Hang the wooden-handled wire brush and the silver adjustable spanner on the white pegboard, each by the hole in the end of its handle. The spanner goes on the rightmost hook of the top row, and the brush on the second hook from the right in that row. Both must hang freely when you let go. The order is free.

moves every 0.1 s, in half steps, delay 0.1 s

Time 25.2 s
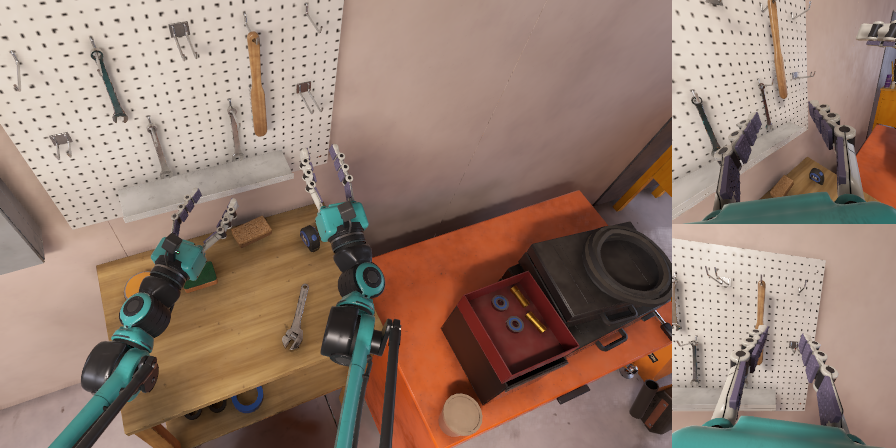C556 R512677401470482593593514533049e503654245 L457706394533497594594487467064e413655249

R574502440472500496500 L561578502484494501500
R562500450476500497500 L560568496486496502500
R568500448474500497500 L561574496482496503492
R583500437470502497500 L564588497480496504500
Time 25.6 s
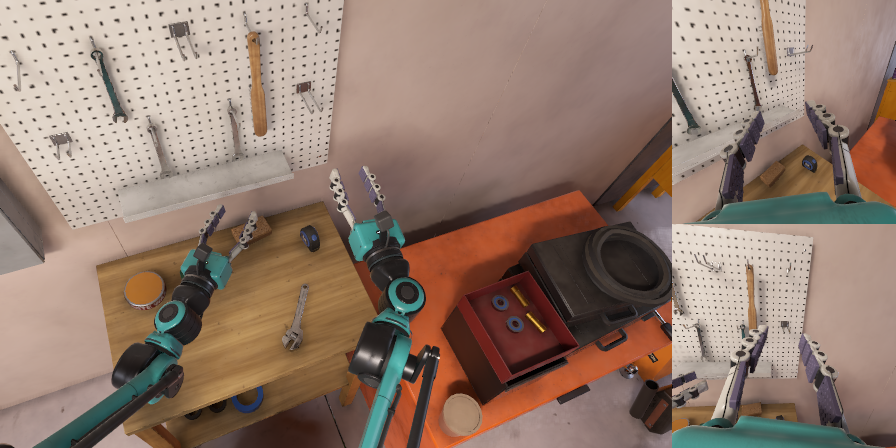C556 R524678391469499595594517530049e501653236 L466720395529505595595485472056e416653264

R599500426463502497500 L570602495475496506494
R608502421461500495500 L570610491471496509500
R608502421459500496500 L569612487467496510500
R608502421459500496500 L568612482466496512500
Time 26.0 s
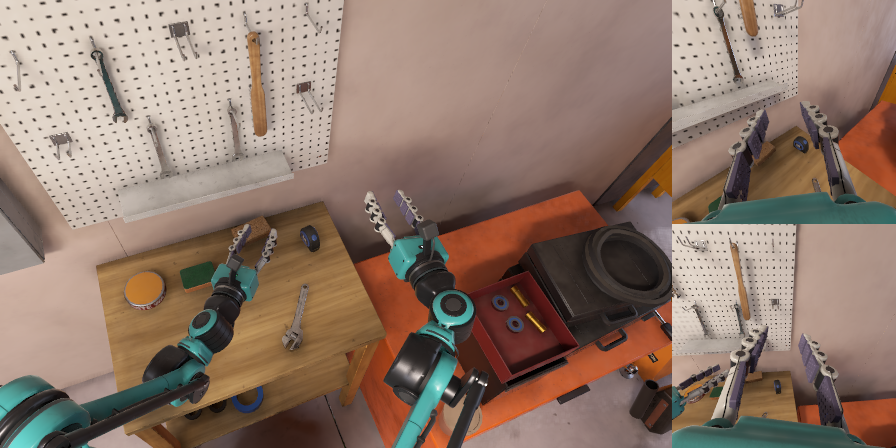C556 R543678377470522593594522525049e500653231 L478740394526521594596485477050e426655279

R601502425459500496500 L564614476464498513500
R592500432461500495500 L562614469463498515500
R575500446465500496500 L557612462460500519500
R553498461474500496500 L553606455458500519500
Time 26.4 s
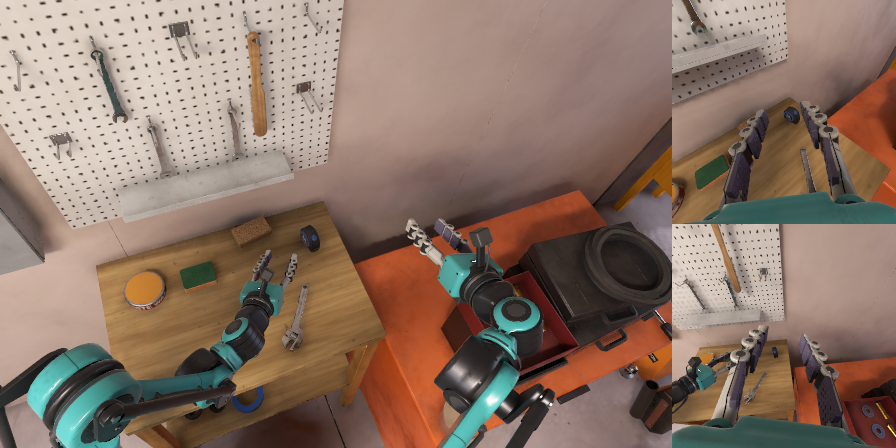C556 R560679365471544585595525519049e503653234 L490760389521542588598490481050e438659289

R532498476484500496500 L545598449456500520500
R511496488493500498500 L536588445456502520500
L526576454463502517500
R496496499 L518566471474502512500
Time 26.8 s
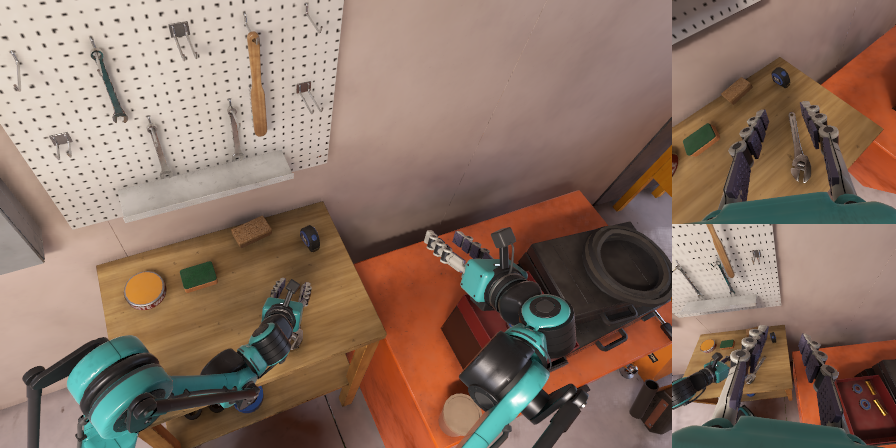C556 R564679362472550582595526517049e504653235 L497777380515565575598498483050e445661291

L512548486485500507500
L505526496
L499506498496500501500
hold
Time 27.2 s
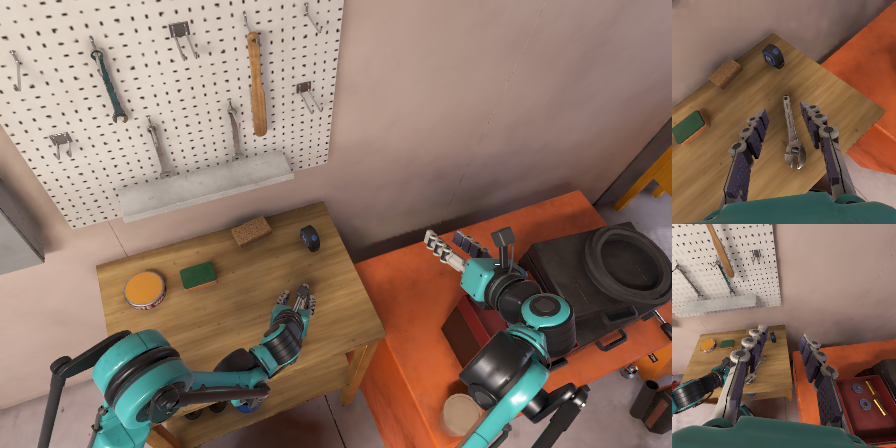C556 R564680362472550582595525517049e504653235 L499784379513570571598500482050e449664294

hold
hold
hold
hold
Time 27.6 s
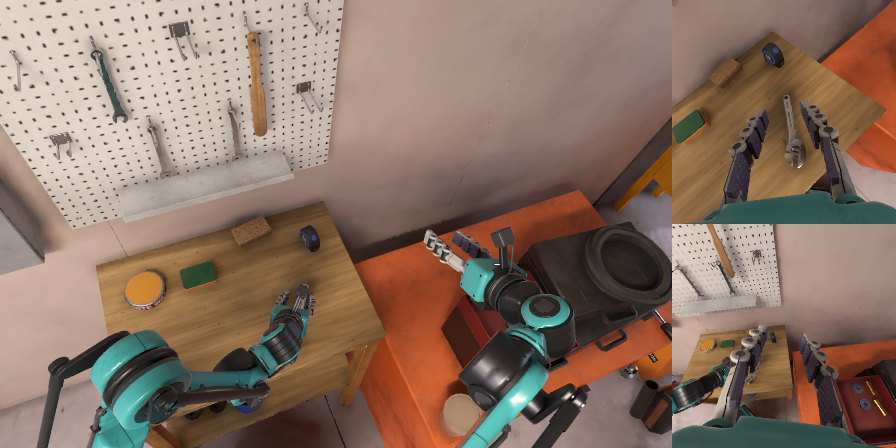C556 R564679362472550582595525517049e504653235 L499784379513570570598500482050e448664294

R494496502 L498494499
hold
L496494499
hold
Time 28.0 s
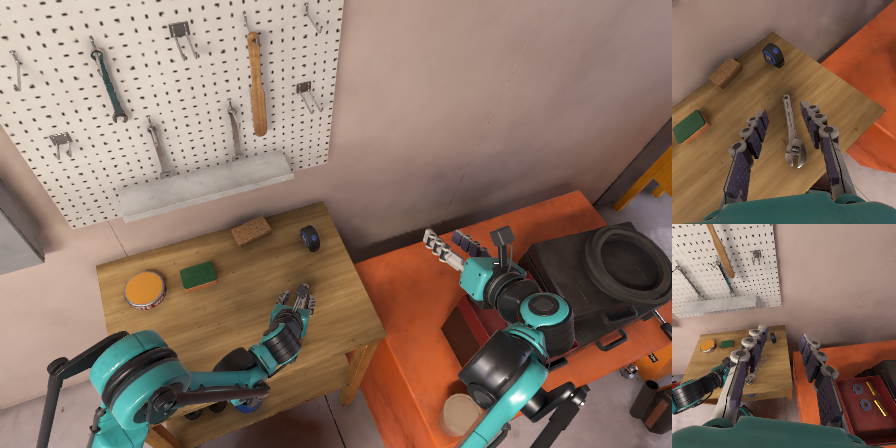C556 R564679362472550582595525517049e504653236 L499784379513570570598500482050e448664294

hold
hold
R497500497 L498500499
R497508497e503512503 L498508499e502514501
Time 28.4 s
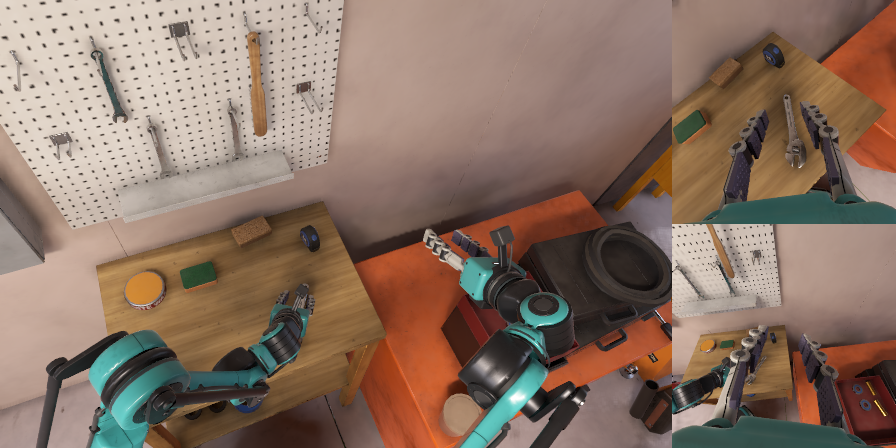C556 R564680362472550582595525517049e504653236 L499784379513570570598500482050e448664294

R498522499e503528503 L499522498e501528502
R498538499e503544503 L499540498e502544501
R496552499e503550503 L498554499e507556508
R496558499e503552503 L498558499e509560510
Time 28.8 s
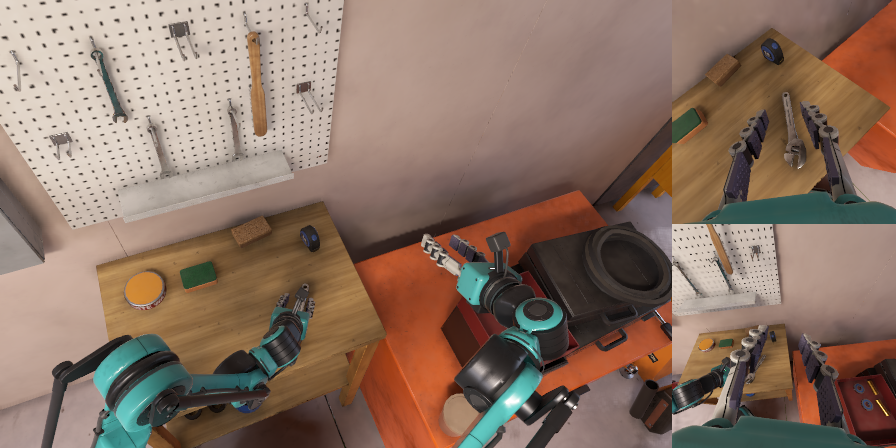C556 R564686362472550582595525517049e504659236 L499790379513570570598500482050e449670294

R496558499e503552503 L498556499e507558508
R498550499e503552503 L498550499e504554505
R497546497e503552503 L498548499e501552502
R497546497e503552503 L498548499e501552502
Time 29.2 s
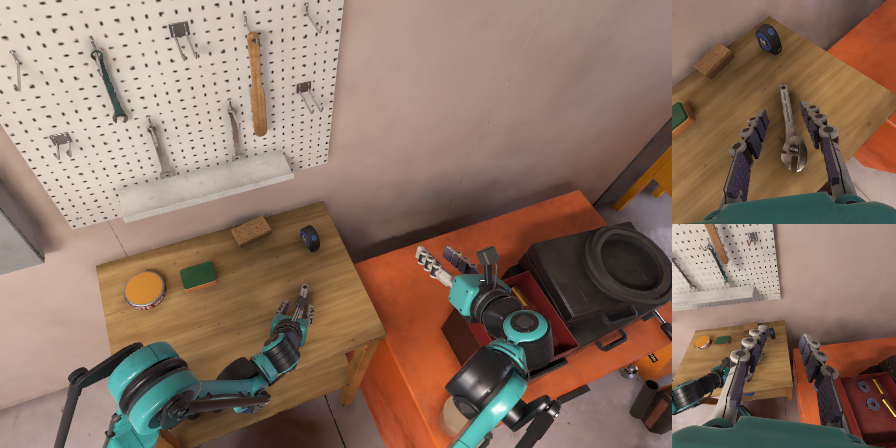C556 R564696362472550582595525517049e504669235 L499801379513570570598500482050e449680295

R497548497e503552503 L498548499e501552502
R498548499e503552503 L498546499e501552502
R498546499e504552505 L498546499e501552502
R498540499e504552505 L498540499e497548497
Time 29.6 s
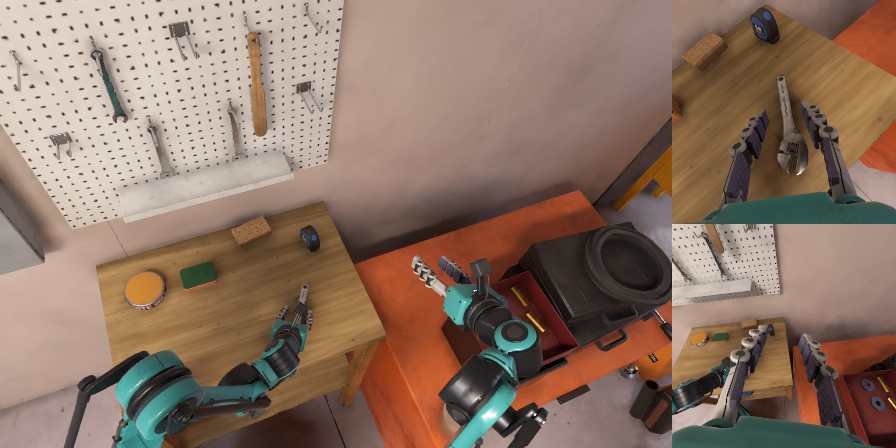C556 R564706362472550582595525517049e504678235 L499810379513570570598500482050e449689295

R498528499e504544505 L498528499e494540494
hold
L498502499
hold
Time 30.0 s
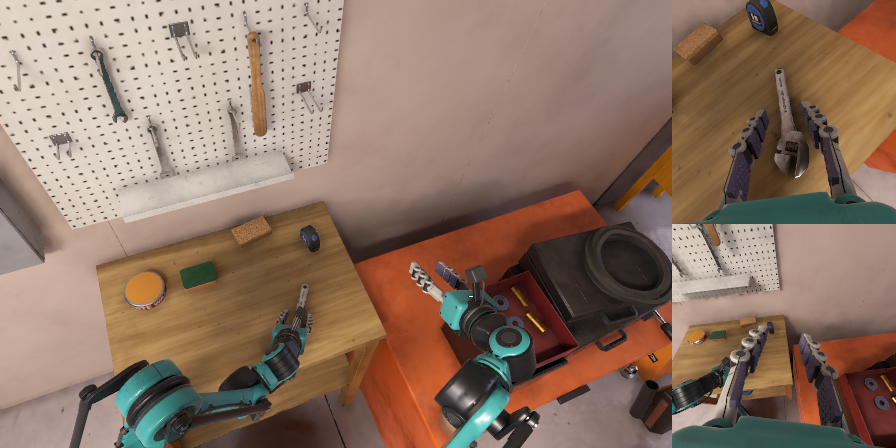C556 R564709362472550582595525517049e505684236 L498813379512570570598500482050e447694293

hold
hold
hold
L499512504
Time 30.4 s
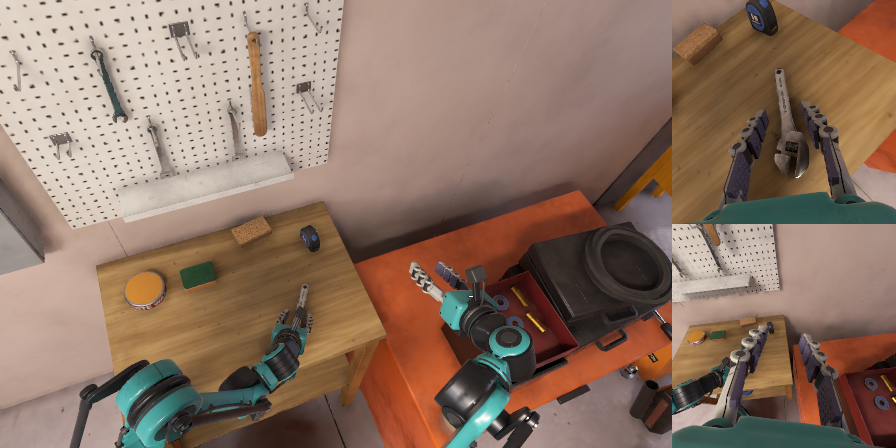C556 R564709362472550582595525517049e504683236 L498814379513570570598500482050e448694294

L501526510
L502534514
L500532513
L500526508
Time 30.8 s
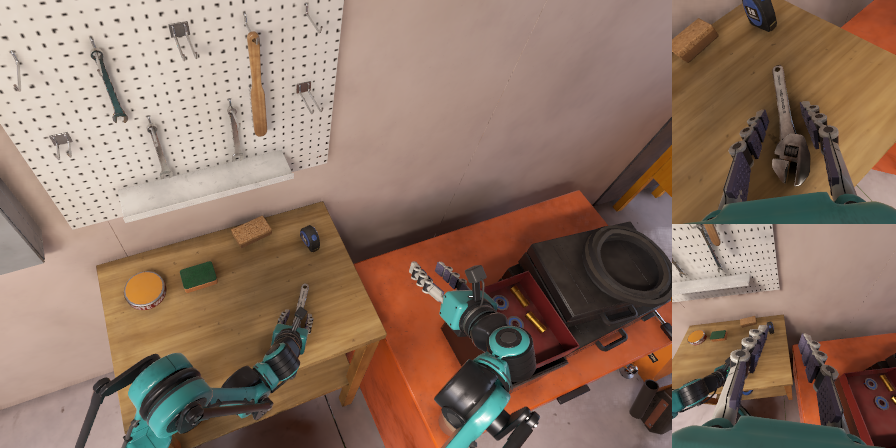C556 R564710362472550582595525517049e504683236 L499819381513570570598500482050e452697298

L499520502
L498512501
hold
hold
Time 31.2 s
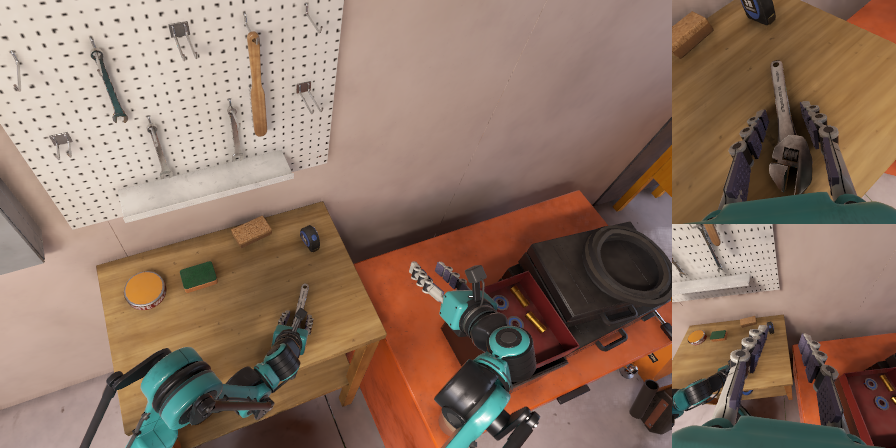C556 R564709362472550582595525517049e504683236 L499822382513570570598500482050e454700301

hold
L500498500500500500460
L500498500500500500460
L499498498500500500460
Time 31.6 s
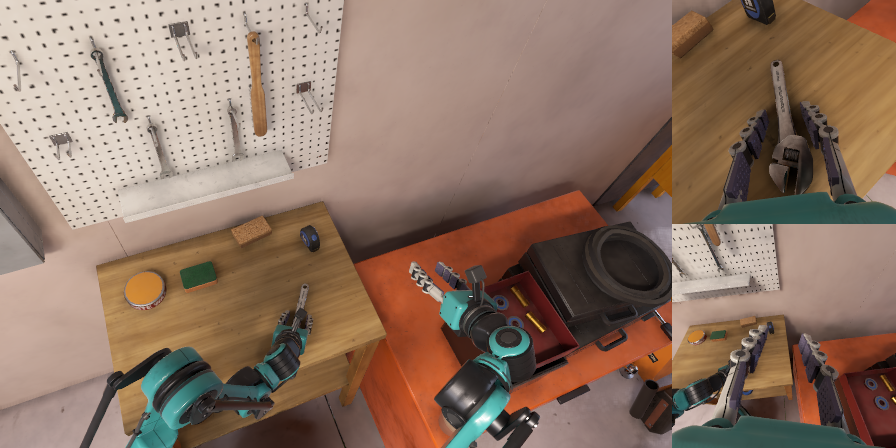C556 R564709362472550582595525517049e504683236 L499822382512570570598500482050e454700301

hold
L498498499500500500461
hold
hold
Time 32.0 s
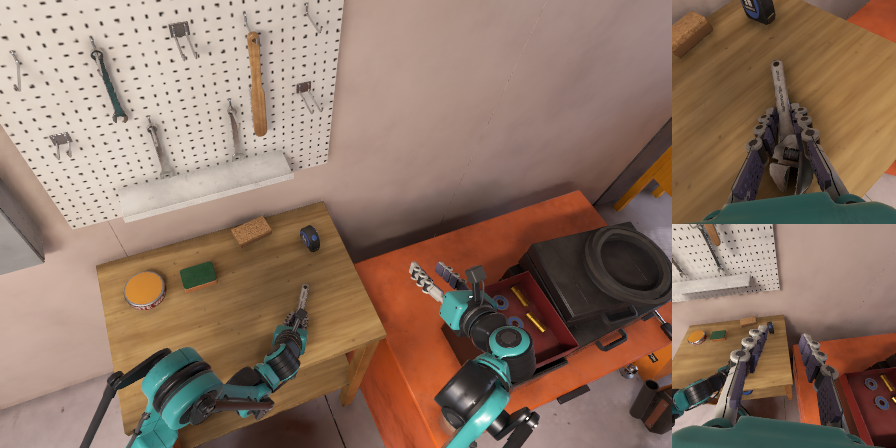C556 R564709362472550582595525517049e504683236 L499822381513570570598500482021e454700301

hold
hold
hold
R498494499 L498494501
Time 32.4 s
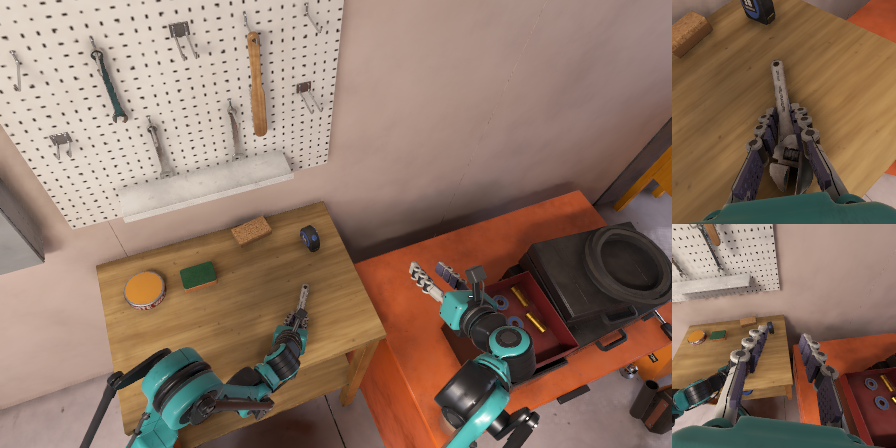C556 R564709362472550582595525517049e504683236 L499822381513570570598500482021e454700301

R498486499e503490503 L498486501e501492504
R498474499e503476503 L498474499e503478503
R495458497e503460503 L497458497e503464503
R495446497e503452503 L497446497e500454500
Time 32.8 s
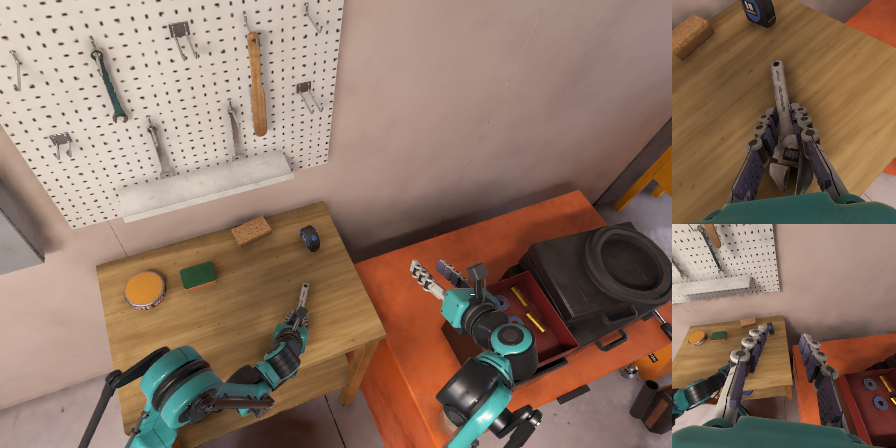C556 R564706362472550582595525517049e504680236 L499819382513570570598500482021e454696301

R497436497e504450505 L498434499e494444494
R498436499e506450505 L498434499e494444495
R497440497e504450505 L498438499e497448497
R497448497e503452503 L498448499e503454503
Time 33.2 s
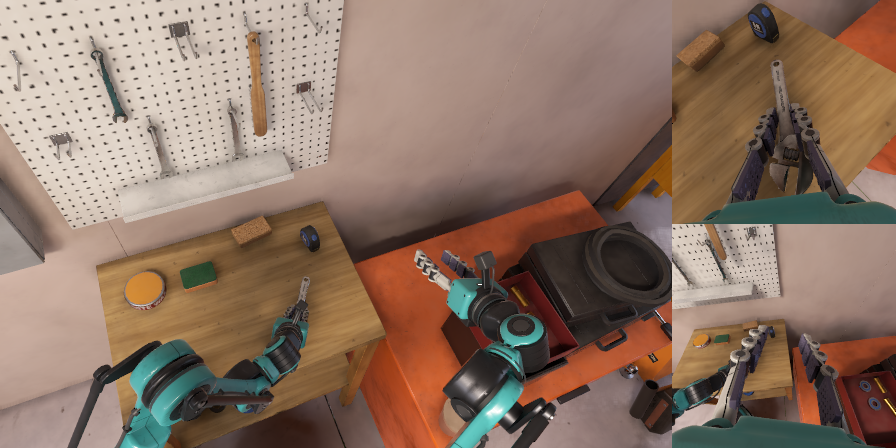C556 R564695362472550582595525517049e505671236 L499808382513570570598500482021e453686300

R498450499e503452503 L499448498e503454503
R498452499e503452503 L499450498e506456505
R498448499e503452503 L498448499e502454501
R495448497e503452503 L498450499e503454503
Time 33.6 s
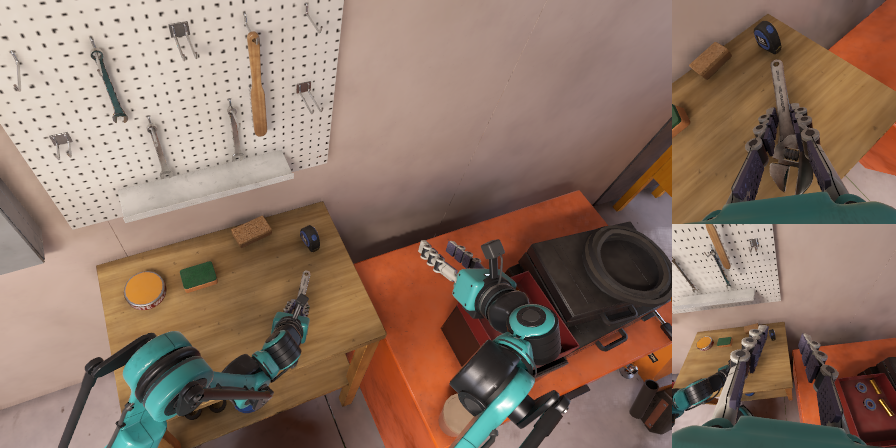C556 R564687362472550582595525517049e505663236 L499800382513570570598500482021e453678300

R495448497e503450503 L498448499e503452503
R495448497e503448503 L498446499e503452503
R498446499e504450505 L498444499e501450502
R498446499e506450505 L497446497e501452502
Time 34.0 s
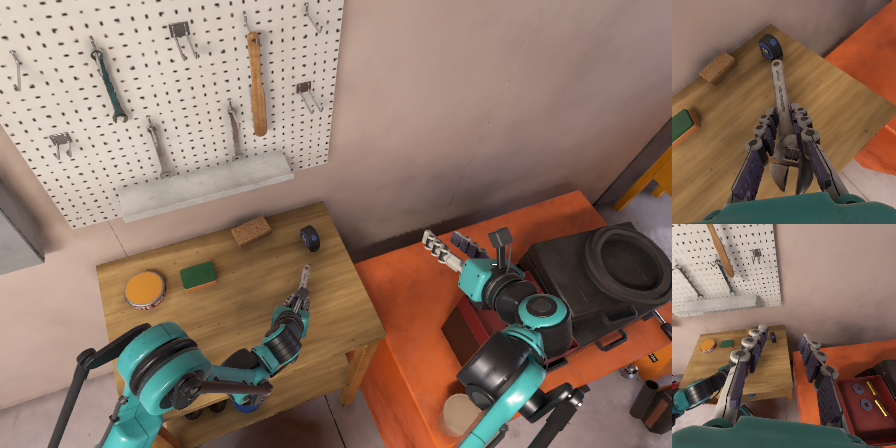C556 R564678362472550582595525517049e504654235 L499791382513570570598500482021e453669300

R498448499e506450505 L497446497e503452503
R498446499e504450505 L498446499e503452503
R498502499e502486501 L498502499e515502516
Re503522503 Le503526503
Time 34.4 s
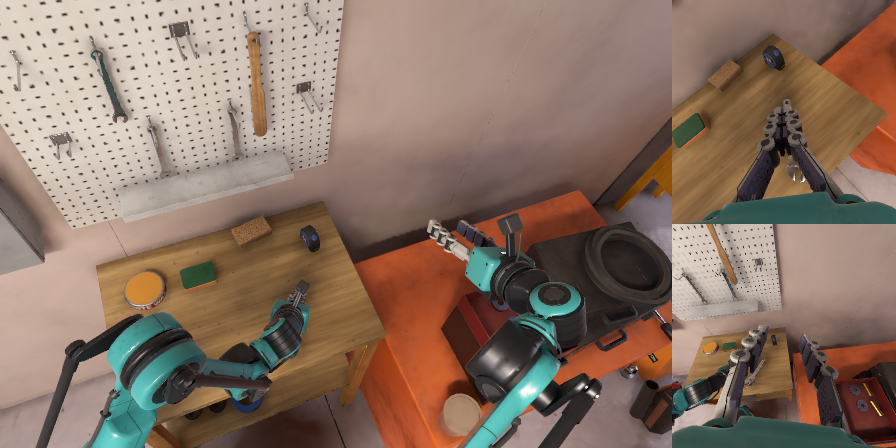C556 R564671362472550582595525517049e505646236 L499783381513570570598500482000e453661300

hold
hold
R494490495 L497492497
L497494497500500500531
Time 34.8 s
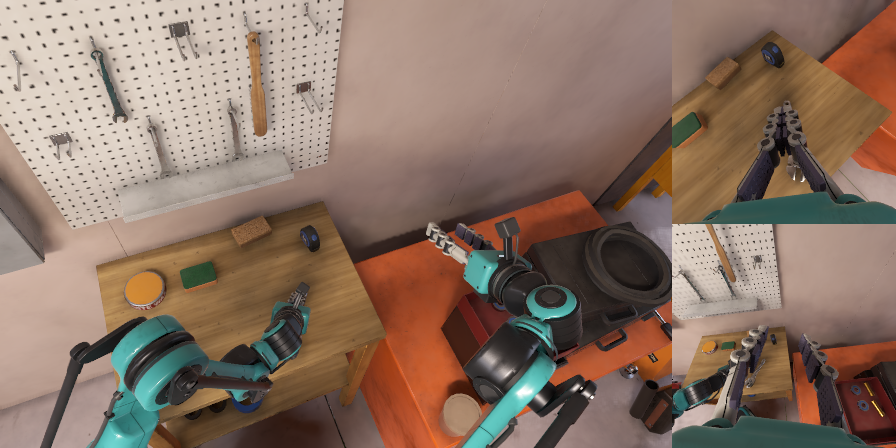C556 R564674362472550582595525517049e505650236 L499787381513570570598500482000e453665300

L498490486500498500500
L498480473500496500540
L495474462502494499540
L494474460502492499525
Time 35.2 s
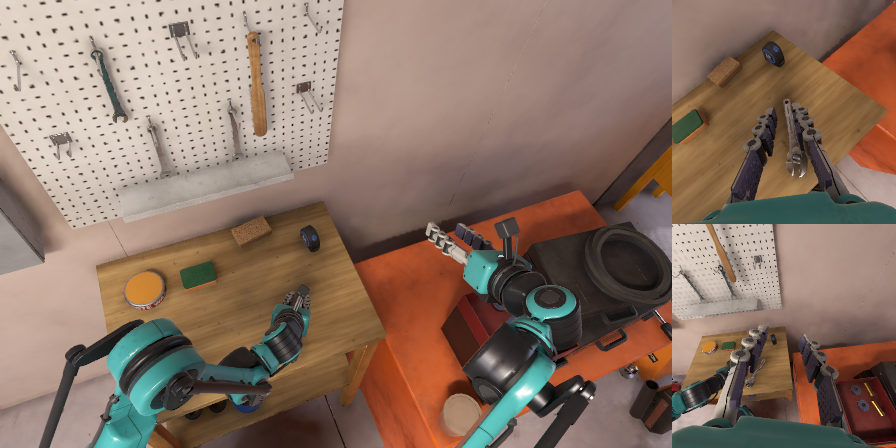C556 R564674363472550582595525517049e505650236 L499785378511570571599500484043e452663297

L496480472
hold
hold
hold
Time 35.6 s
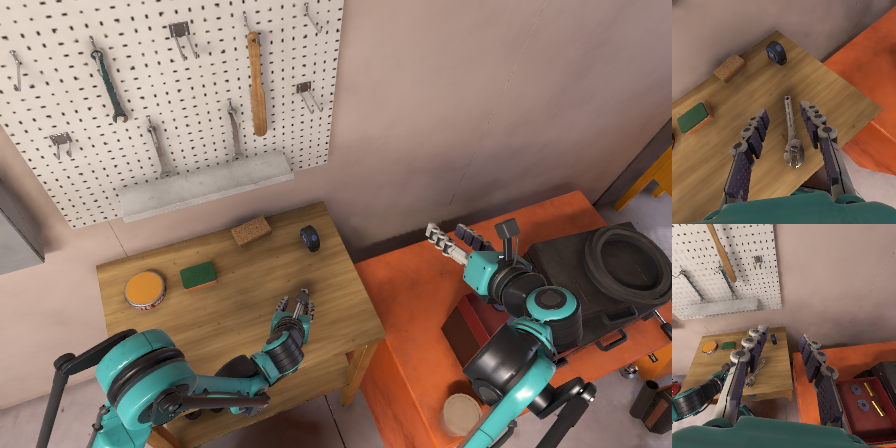C556 R564674362472550582595525517049e505650236 L499782375510570571599500487048e451661294

hold
hold
R497502497e502508501 L497504497e501508502
R497516497e503520503 L498516499e501520502
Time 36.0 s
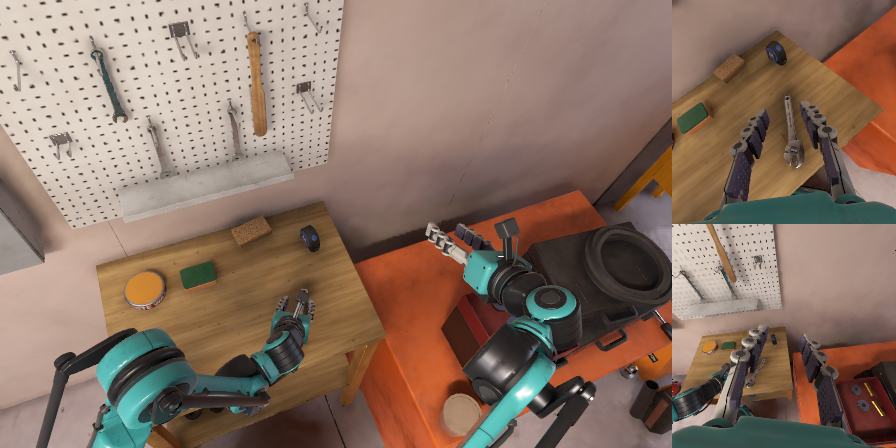C556 R564674362472550582595525517049e505650236 L498783374510570571599500487048e451661294

R498532499e503536503 L498532499e501536502
R496546499e503546503 L498546501e503548503
R496556499e502550501 L498556499e507556508
R496554499e502550501 L498554499e506554506
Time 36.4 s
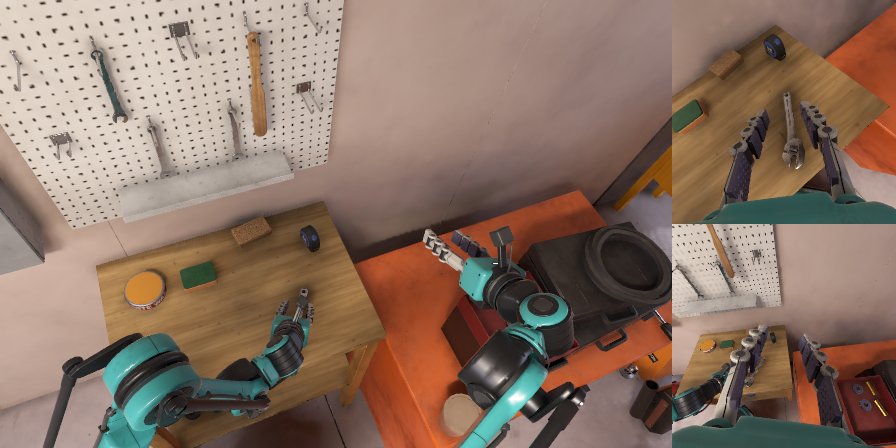C556 R564682362472550582595525517049e504657236 L498791375510570571599500487048e452669295

R498548499e503550503 L498548499e503552503
R497546497e503550503 L499548498e501552502
R497546497e503550503 L498548499e501552502
R497546497e503550503 L498546499e501550502
